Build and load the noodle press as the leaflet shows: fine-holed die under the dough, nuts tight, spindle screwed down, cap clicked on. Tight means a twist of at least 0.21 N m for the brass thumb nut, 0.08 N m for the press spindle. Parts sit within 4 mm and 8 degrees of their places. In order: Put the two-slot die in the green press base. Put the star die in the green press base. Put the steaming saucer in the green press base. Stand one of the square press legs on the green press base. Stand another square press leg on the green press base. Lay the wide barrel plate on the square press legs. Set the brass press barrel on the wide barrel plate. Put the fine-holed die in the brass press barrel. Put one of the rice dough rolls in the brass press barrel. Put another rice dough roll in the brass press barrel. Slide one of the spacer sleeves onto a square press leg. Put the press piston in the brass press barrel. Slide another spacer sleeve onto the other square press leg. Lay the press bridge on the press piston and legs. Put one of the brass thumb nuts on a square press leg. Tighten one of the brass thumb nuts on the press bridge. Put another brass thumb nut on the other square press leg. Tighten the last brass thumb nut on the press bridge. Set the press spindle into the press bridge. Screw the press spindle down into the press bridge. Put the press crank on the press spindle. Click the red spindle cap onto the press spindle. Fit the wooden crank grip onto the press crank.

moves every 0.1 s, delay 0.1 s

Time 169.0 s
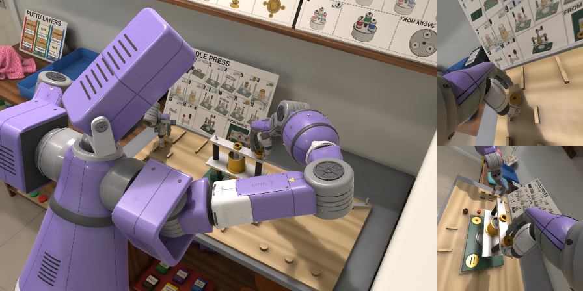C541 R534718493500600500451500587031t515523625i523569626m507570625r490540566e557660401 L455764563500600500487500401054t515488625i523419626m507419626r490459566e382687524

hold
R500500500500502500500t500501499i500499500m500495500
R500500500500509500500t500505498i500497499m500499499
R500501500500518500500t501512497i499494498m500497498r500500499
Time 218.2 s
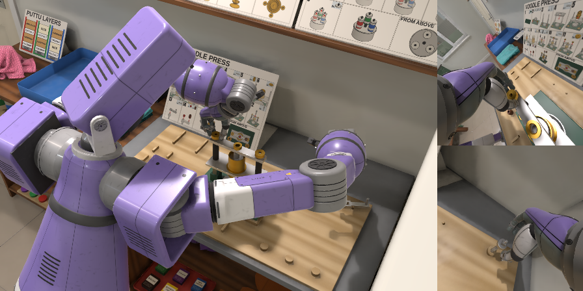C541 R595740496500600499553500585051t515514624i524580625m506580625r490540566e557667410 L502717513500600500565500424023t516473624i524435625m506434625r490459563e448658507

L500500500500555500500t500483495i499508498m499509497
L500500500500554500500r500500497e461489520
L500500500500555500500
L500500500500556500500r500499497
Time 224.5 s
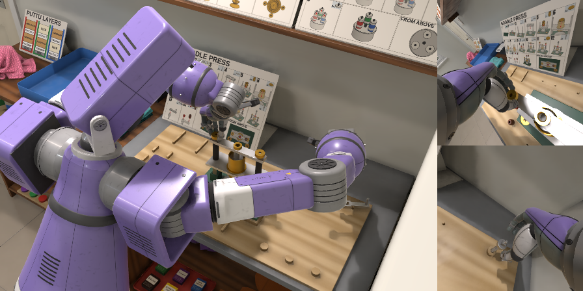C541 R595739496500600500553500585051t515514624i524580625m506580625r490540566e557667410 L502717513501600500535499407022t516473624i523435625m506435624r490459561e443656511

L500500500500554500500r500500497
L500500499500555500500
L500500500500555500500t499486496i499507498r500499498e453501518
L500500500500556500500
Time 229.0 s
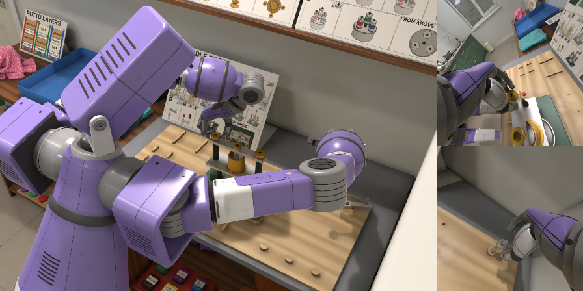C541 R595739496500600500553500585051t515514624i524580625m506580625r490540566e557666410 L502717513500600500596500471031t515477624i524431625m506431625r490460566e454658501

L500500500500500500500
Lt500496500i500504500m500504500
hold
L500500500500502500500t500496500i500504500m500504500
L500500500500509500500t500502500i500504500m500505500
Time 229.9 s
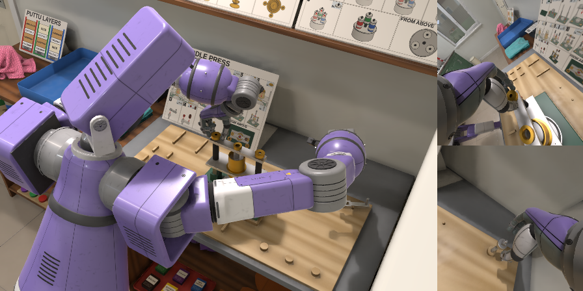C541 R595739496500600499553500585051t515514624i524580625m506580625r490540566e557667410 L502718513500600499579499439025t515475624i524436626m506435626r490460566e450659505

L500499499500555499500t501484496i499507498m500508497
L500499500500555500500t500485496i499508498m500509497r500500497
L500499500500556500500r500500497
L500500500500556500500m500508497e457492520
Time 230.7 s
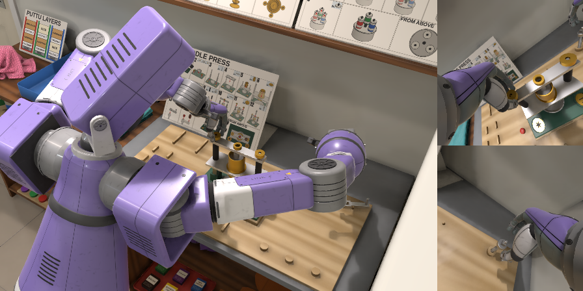C541 R595739497500600500553500585051t515514624i524580625m506580625r490540566e557667410 L502718513500600500436500423022t516473624i524436625m506435625r490460559e420653522

L499500500499551500500
L499499501499548499500r500499499
L500499501499543499500
L500500501499540499500
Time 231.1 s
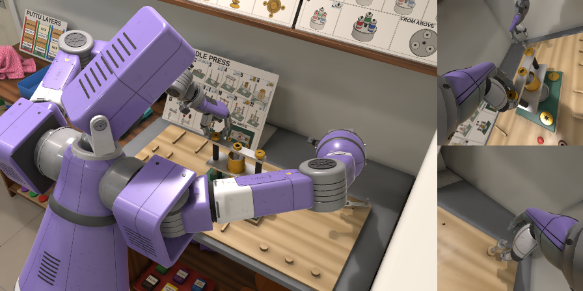C541 R595739496500600500553500585051t515514624i524580625m506580625r490540566e557667410 L502718513500600501401500485022t515473624i524436625m506435625r490458557e406655525

L501500501499539500500r499499499e502528504
L501499501499541500500e510541503
L500499500499539500500
L500500500499535500500
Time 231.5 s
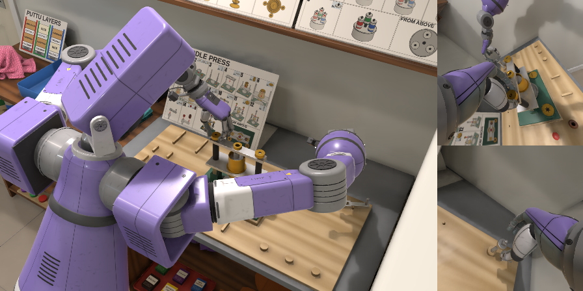C541 R595739496500600499553500585051t515514624i524580625m506580625r490540566e557667410 L502718513500600500409500541022t515473624i524436625m506435625r489457556e406667526

L500500500500527500500
L500499499500515500500
hold
hold
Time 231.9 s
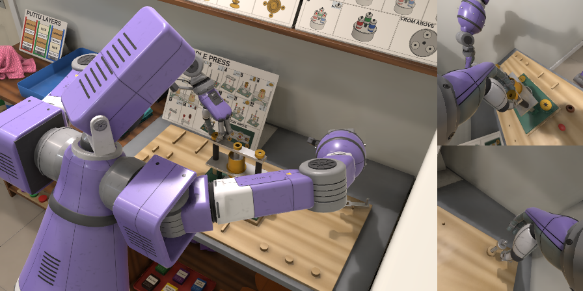C541 R595739497500600500553500585051t515514624i524580625m506580625r490540566e557667410 L502718513501600500426501567022t515473624i524436625m506435625r489457556e412673526

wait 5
Lt499491498i499504499m500505499
L501499500500498500500t500498500i500501500m500501500
L501499500500491500500t500501500i500499500m500499500
L500499500500482500500t500501500i500498500m500498500
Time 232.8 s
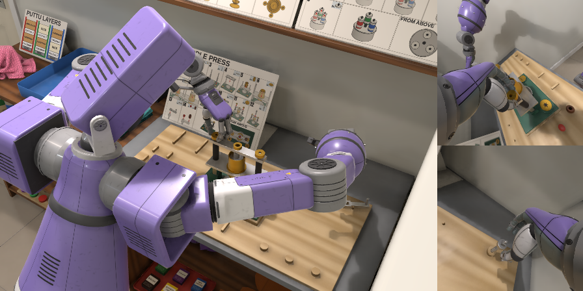C541 R595739497500600500553500585051t515514624i524580625m506580625r490540566e557667410 L502718513500600500424500565024t515474625i524436626m506435626r489457556e413673525

L500500500500470500500t500501500i500497500m500498500
L500500500500462500500t500501500i500497500m500497500
L500500500500457500500t500502500
L500500500499456500500i500498500m500498500
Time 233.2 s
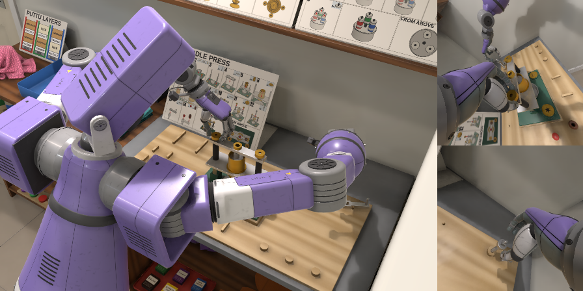C541 R595739497500600500553500585051t515514624i524580625m506580625r490540566e557667410 L502718513500600500403500525029t515476625i524433626m506432626r489457556e406669526

L500500499499457500500t500500499i500498500r500502505
L500500500500454500500t500499500r500501505
L501500500500451500500r501501505
L501499500500448500500r501501505
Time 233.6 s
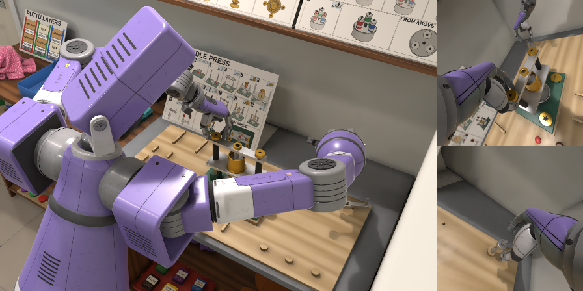C541 R595739496500600499553500585051t515514624i524580625m506580625r490540566e557667410 L502718513500600500407500462031t515476624i524430626m506431626r489459560e406662526

L501499500500445500500r500501505
L501500501500444500500e547495487
L500501501500444501500r500500502
L500500500500443501500e550500480
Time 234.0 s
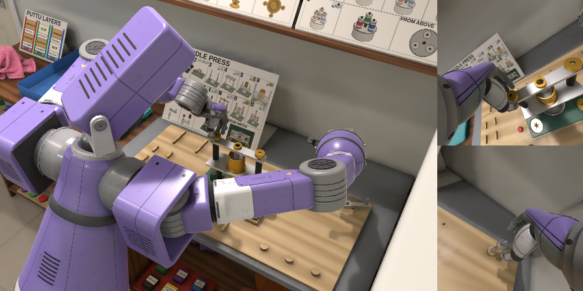C541 R595739496500600499553500585051t515514624i524580625m506580625r490540566e557667410 L502717513501600499461500408031t515476625i524430626m506431626r490460565e420661523

L500501499500444502500e548493476
L499501499500445502500e544479471
L499500500500443502500e541487471
L500498500500443501500
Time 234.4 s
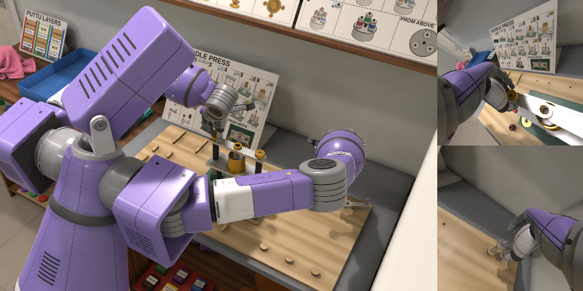C541 R595739497500600500553500585051t515514624i524580625m506580625r490540566e557667410 L502718513501600500539499408031t515476625i524430626m506431626r490460566e439657513

L499501499499444501500e530513479
L499500499500452501500e522504480
L500500500500462500500e519497482
L500499500500478500500
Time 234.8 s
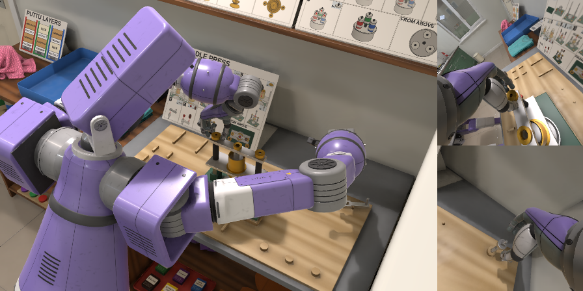C541 R595739497500600500553500585051t515514624i524580625m506580625r490540566e557667410 L502718513500600500591500459031t515476625i524430626m506431626r490460566e451659504

L500500500500492500500
hold
hold
hold
hold
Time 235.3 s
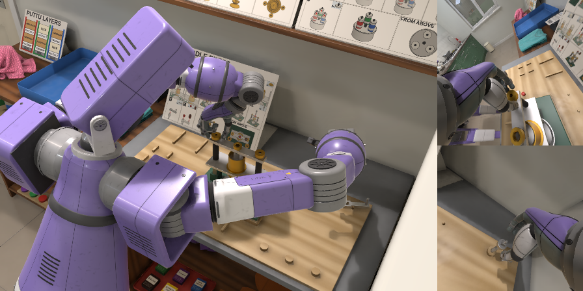C541 R595739496500600500553500585051t515514624i524580625m506580625r490540566e557667410 L502717513500600500596500471031t515476625i524430626m506431626r490460566e454658501

hold
L500501500
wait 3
L499500500500499500500t500495500i500505500m500505500
Lt500494500i500506500m500506500
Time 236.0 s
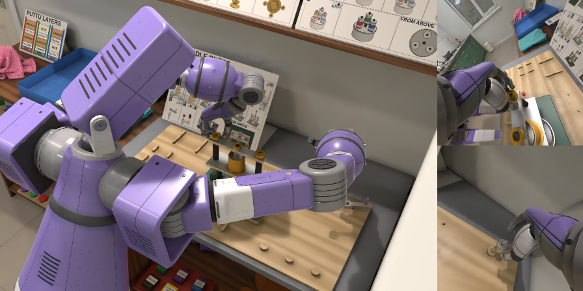C541 R595739496500600500553500585051t515514624i524580625m506580625r490540566e557667410 L502718513500600500596500471030t515476625i524430626m506431626r490460566e454658501

Lt500494500i500506500m500506500
L500500500500502500500t500499499i500506499m500501499
L500500501500509500500t500494498i499503499m500503498
L500500501500519500500t501488497i499505499m500506498r500500498e492501508
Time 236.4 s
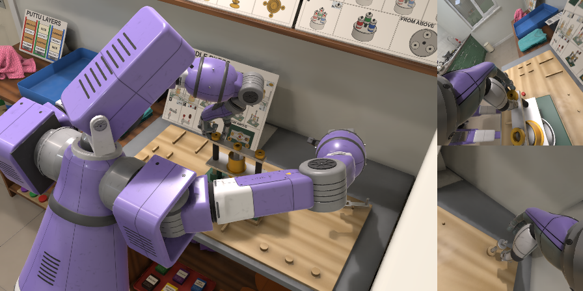C541 R595739496500600500553500585051t515514624i524580625m506580625r490540566e557667410 L502718513500600500595500469024t515475625i524436626m506435626r490460566e454658502

L500500500500535500500t501482495i498507498m500508497r500500497e484503516
L500500500500547500500t501481495m500509497
L500500500500555500500i499508497r500500497
L500500500500556499500r500500497
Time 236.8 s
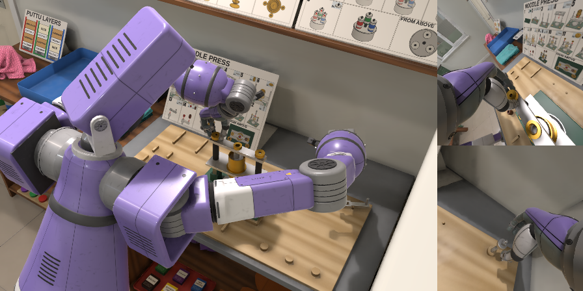C541 R595740496500600499553500585051t515514624i524580625m506580625r490540566e557667410 L502718513500600500565500424022t515473624i524436626m507436625r490460563e448658507

L500500500500555499500
L500500500500556500500r500500497
L500500499500555500500e459493519
L500500499500555500500
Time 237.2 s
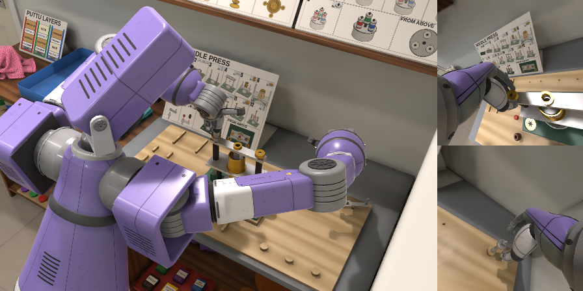C541 R595739497500600500553500585051t515514624i524580625m506580625r490540566e557667410 L502718513500600500490500400022t515473624i524436625m507436625r490460560e433654516

L500500500500555500500r500499498e453501517
L500500500499555500500
L500500500499554499500e457506511
L499500500499551499500r500499499
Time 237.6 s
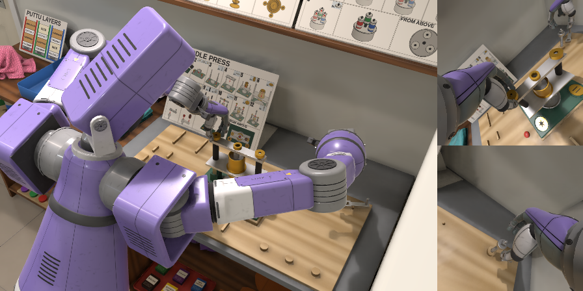C541 R595739497500600500553500585051t515514624i524580625m506580625r490540566e557667410 L502718513499600500422499438022t515473624i524436625m507435626r490459557e415654523

L499500500499546499500
L500500500499543500500
L500500500499540500500r500499499
L501500500499540499500e501526503
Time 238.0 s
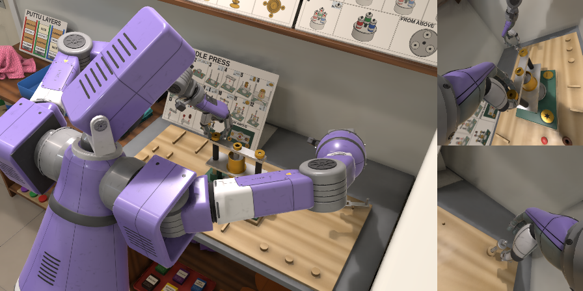C541 R595739497500600500553500585051t515514624i524580625m506580625r490540566e557667410 L502718513500600500400500499022t515472624i524436625m507435626r490458557e405657525

L500500500500540499500e508540503
L500500500500539500500
L500500500500536500500
L500499500500527500500
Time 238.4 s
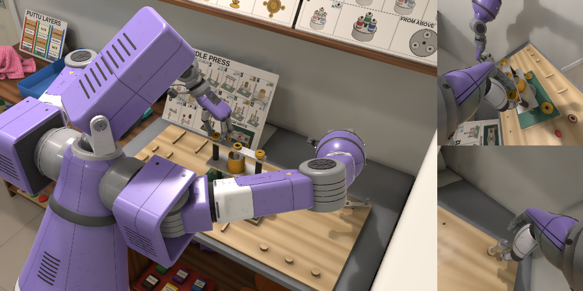C541 R595740497500600499553500585051t515514624i524580625m506580625r490540566e557667410 L502718513500600500415500552022t515472624i524436625m507435626r490457556e408670526

L500500500500514500500
hold
hold
Lt500486496i498507498m499508497
Lt500494499i499503499m500503499
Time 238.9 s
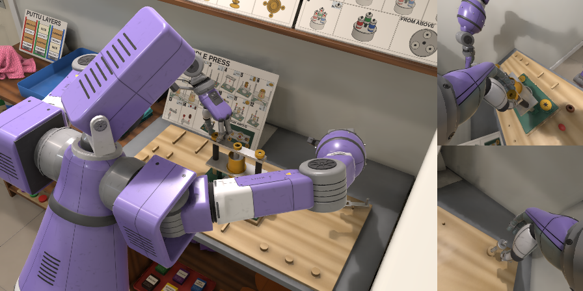C541 R595739497500600500553500585051t515514624i524580625m506580625r490540566e557667410 L502718513500600500426501567022t515473624i524436625m507435626r490457556e413673526

L500500500500492500500t500501500i500499500m500499500
L500500500500481500500
L499500500500469500500t501501500i500498500m500498500
L500500500500461500500t501502500i500498500m500498500
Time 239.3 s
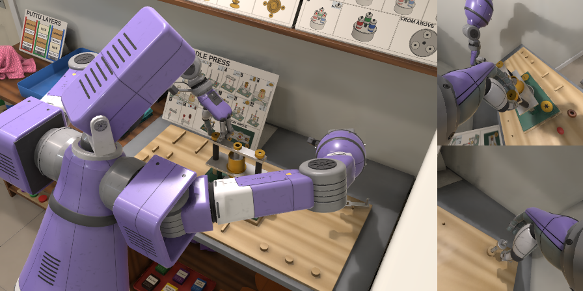C541 R595739497500600500553500585051t515514624i524580625m506580625r490540566e557667410 L502718513500600500415500552026t515475625i524434625m507434626r490457556e410672526

L500500500500457500500t501503500i500496500m500496500
L500499500499456500500
L500499499499457500500t500501500r500502504
L500500500500454500500r500503506
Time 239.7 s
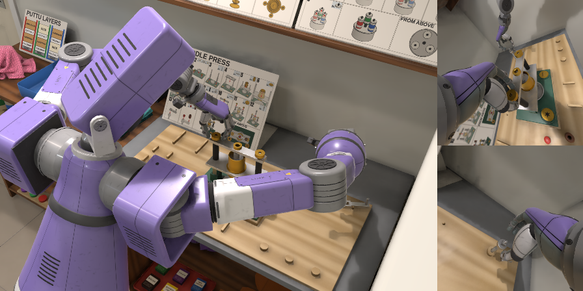C541 R595739496500600500553500585051t515514624i524580625m506580625r490540566e557667410 L502718513500600500400500494032t516477625i524430625m507430626r490457556e404665527

L501500500500451500500t499499500m500500499r500503507
L502500500500447500500m500501499r500501506
L501500500500445500500i499500500
L501500500500445500500e547497487
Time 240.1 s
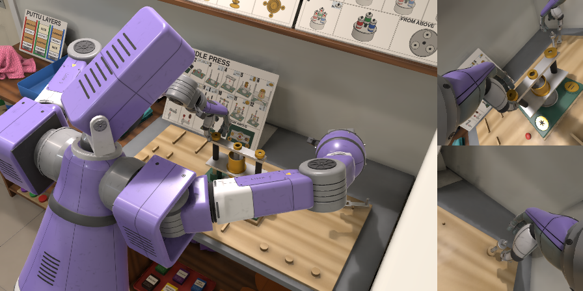C541 R595739496500600499553500585051t515514624i524580625m506580625r490540566e557667410 L502718513500600499428500430031t515477625i524430625m507430625r490460564e412661525

L500500501500444501500r500500501
L500500500500444501500e548501481
L499501499500443502500e548491476
L500501499500444502500e546477470
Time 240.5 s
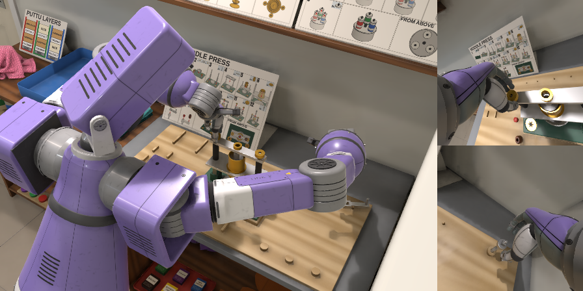C541 R595739496500600499553500585051t515514624i524580625m506580625r490540566e557667410 L502718513502600499501499400031t515476625i523430625m507430625r490460566e430661519

L500499500500445501500
L500498500500444501500
L499502499499445501500e529512479
L499501499500452501500e524501479
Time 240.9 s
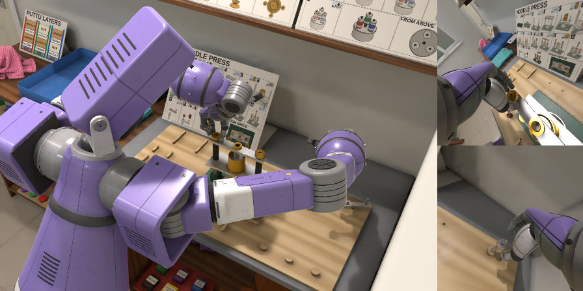C541 R595739496500600499553500585051t515514624i524580625m506580625r490540566e557667410 L502718513501600499573499431031t515476625i523430625m507430625r490460566e446658509

L500499500500463501500e517496482
L500499500500478500500
hold
L500500500500499500500
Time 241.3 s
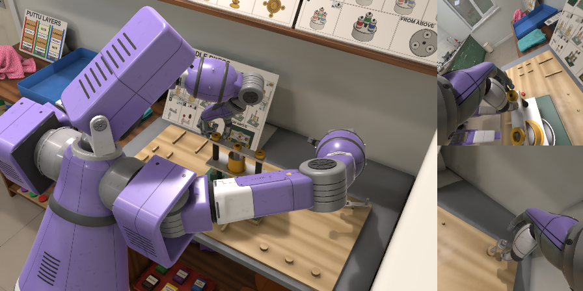C541 R595739496500600500553500585051t515514624i524580625m506580625r490540566e557666410 L502718513500600500596500471031t515476625i523430625m507430625r490460566e454659502

hold
Lt500498500i500501500m500501500
L500500500500500500500t500494500i500505500m500505500
hold
Lt500499500i500505500m500505500
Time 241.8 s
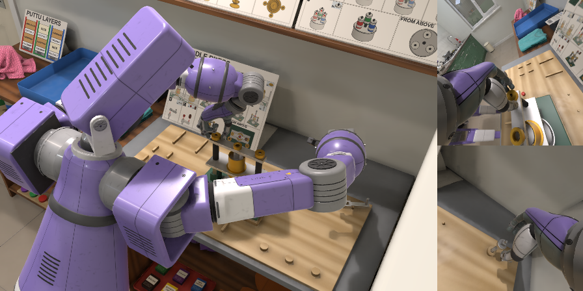C541 R595739496500600500553500585051t515514624i524580625m506580625r490540566e557667410 L502718513500600500596500471028t515475625i523432625m507432625r490460566e454659502

Li500505500m499500500
L499501500500506500500t501493498i500502499m500502499
L500501500500515500500t501486496i500503498m500504498r500499498
L500501500500530500500t501480495i499506498m500507498r500500497e486500513
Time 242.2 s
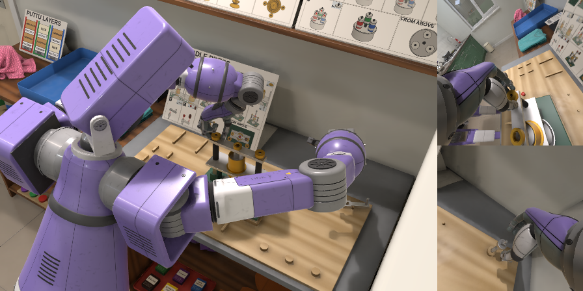C541 R595739497500600500553500585051t515514624i524580625m506580625r490540566e557667410 L502718513500600500595500468025t515475625i524436626m506434625r490460566e453659502

L500500500500545500500i499507498r500500497e479502520
L500500500500552500500t500483495m500507497r500500497
L500500500500555499500r500500497
L500500500500556499500r500500497
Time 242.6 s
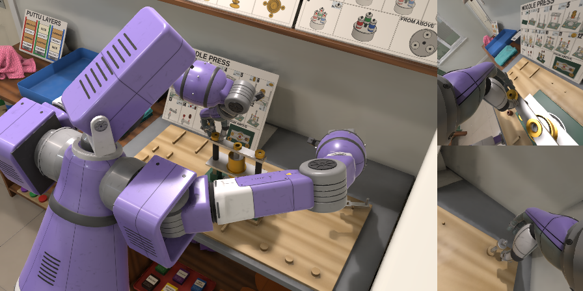C541 R595740496500600499553500585051t515514624i524580625m506580625r490540566e557667410 L502718513500600500563500422023t516472624i524435625m506434625r490460562e446658509

L499500500500556500500e461485520
L500500500500555500500r500499497
L500500500500557500500
L499500500500555499500e452500518
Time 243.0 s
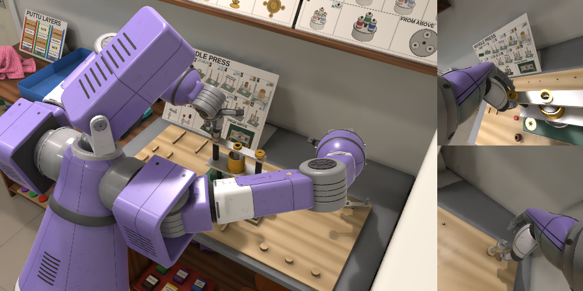C541 R595739497500600500553500585051t515514624i524580625m506580625r490540566e557666410 L502718513500600500486500401023t515472624i524435625m507434625r490460559e431653517

L499500500500555499500t501484496m499508498r500499499
L500500500500554500500
L500500501499552500500e465507508
L500500501499548499500i499508498m500508497r500499499
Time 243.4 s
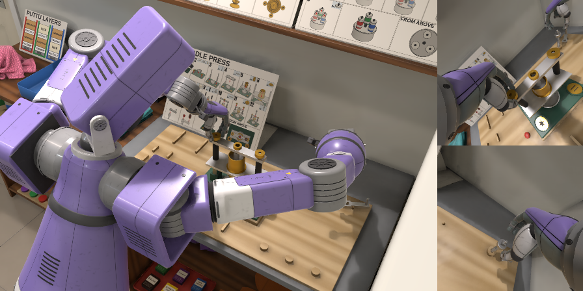C541 R595739496500600500553500585051t515514624i524580625m506580625r490540566e557666410 L502718513499600501420500440022t515472624i524435625m506434625r490458557e412654524

L500500501499544499500
L500500501499541499500
L501500501499540499500
L501500500500541500500e506537503
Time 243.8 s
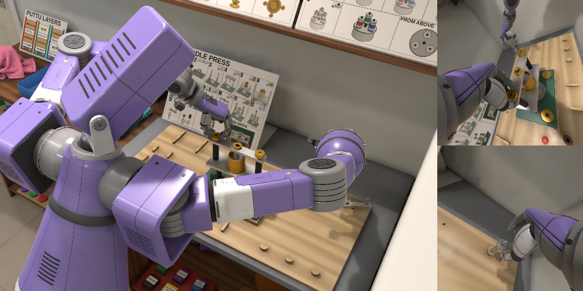C541 R595739496500600500553500585051t515514624i524580625m506580625r490540566e557666410 L501718513500600500400500501022t516472624i524435625m506434625r490457556e405658526

L501500500500540500500e514541501
L500500500499536500500
L500500500500531499500
L500500500500519499500
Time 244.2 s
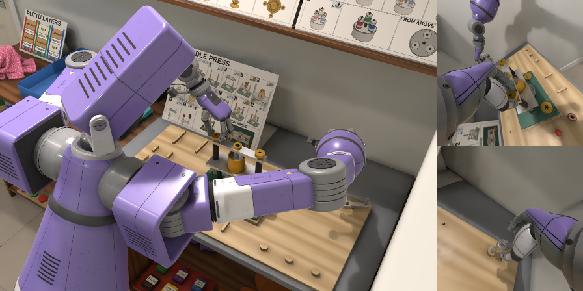C541 R595739497500600499553500585051t515514624i524580625m506580625r490540566e557666410 L501718513500600499416500554022t516472625i524435625m506434625r490457556e409672526

L501500499500507500500
Lt499484495
hold
Lt499488497i499505499m500506498
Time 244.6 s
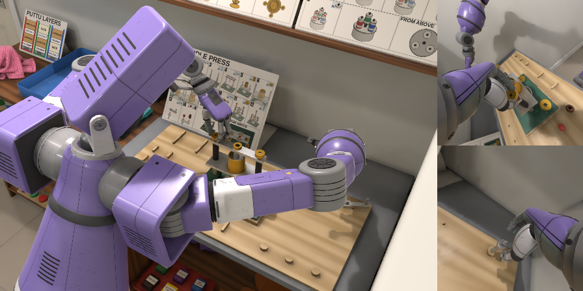C541 R594739497500600500553500585051t515514624i524580625m506580625r490540566e557666410 L502718513501600499426501567022t516472625i524435625m506434625r490457556e413674525

L500500500t500496499i500502499m500502499
L500500500500499500500t501500500i500499500m500499500
L500500500500492500500t501501500i500498500m500499500
L500500500500482500500t500501500i500498500m500498500
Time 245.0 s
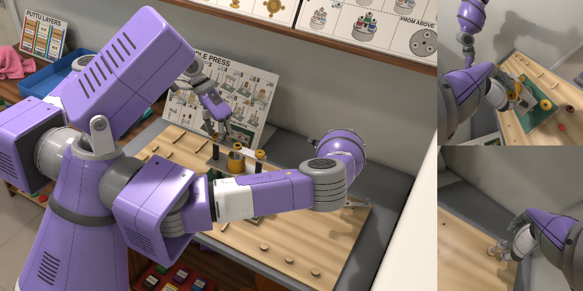C541 R595739496500600500553500585051t515514624i524580625m506580625r490540566e557666410 L502718513501600499425501566025t515474625i524434625m506433625r490457556e412674525

L500500500500469500500t500502500i500497500m500497500e481486503
L500500500500461501500t500502500m500497500
L500499500500456500500m500499500
L500500500500456500500i500499500r500502504
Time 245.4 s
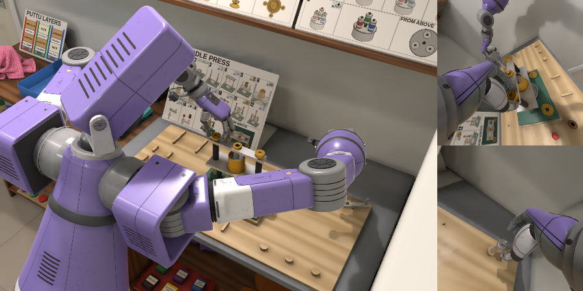C541 R595739496500600500553500585051t515514624i524580625m506580625r490540566e557666410 L502718513500600500403500526030t515476625i524431625m506430625r490457556e406668526

L500500500500456499500r500503506e501487499
L501500500500454500500r500502508
L501500500499451500500
L501499500500448500500r500500504
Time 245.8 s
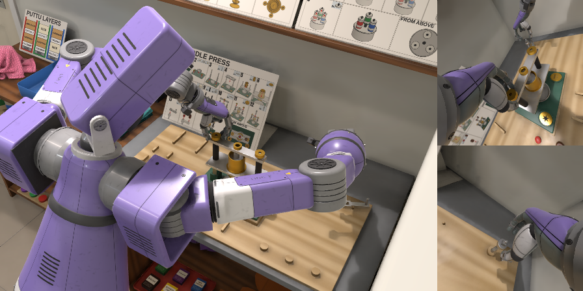C541 R594739497500600499553500585051t515514624i524580625m506580625r490540566e557667410 L502718513500600500407500462031t515477625i524431625m506431625r490460563e406663526

L501499500500445500500e541494491
L501499501500444500500
L501500501500443501500m500499500
L500501500500443501500e549502481
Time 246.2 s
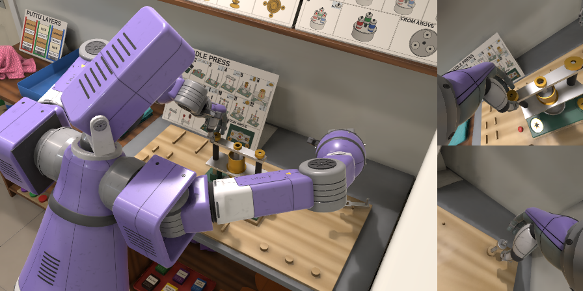C541 R595739496500600499553500585051t515514624i524580625m506580625r490540566e557667410 L502718513501600499461499408031t515477625i524431625m506431625r490460566e420661523

L500501499500444502500e547490476
L499500499500444502500e545478471
L499499499500444501500e540487472
L500499500500443501500
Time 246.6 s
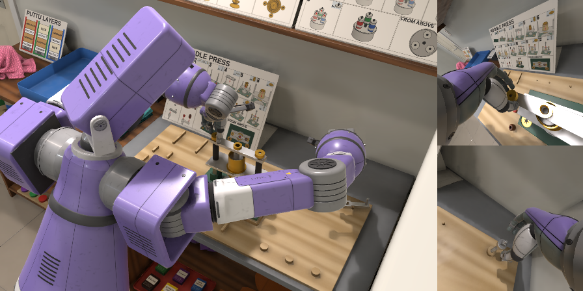C541 R595739497500600499553500585051t515514624i524580625m506580625r490540566e557667410 L502718513501600499539499408031t515477625i524431625m506430625r490460566e439657514

L500501500499445501500e529513479
L499501500500452501500e524504480
L500499499500463501500e518497482
L500499499500478500500
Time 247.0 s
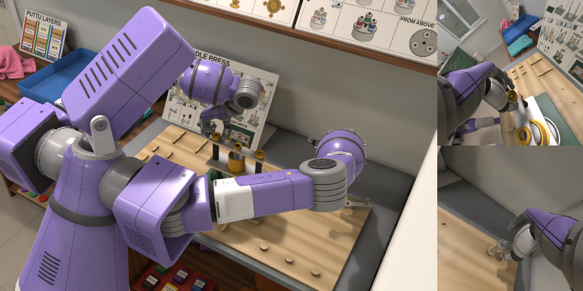C541 R595740497500600499553500585051t515514624i524580625m506580625r490540566e557667410 L502718513500600500591500459031t515477625i524431625m506430625r490460566e451659504

L500500500
hold
L500500501500500500500
L500500500
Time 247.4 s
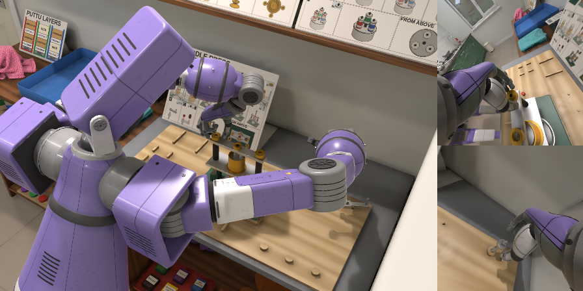C541 R595739497500600500553500585051t515514624i524580625m506580625r490540566e557667410 L502718513500600500596499471031t515477625i524431625m506430625r490460566e454659502

Lt500498500m500501500
Lt500494500i500504500m500505500
L500500500500501500500
Lt500499499i500505500m500505500
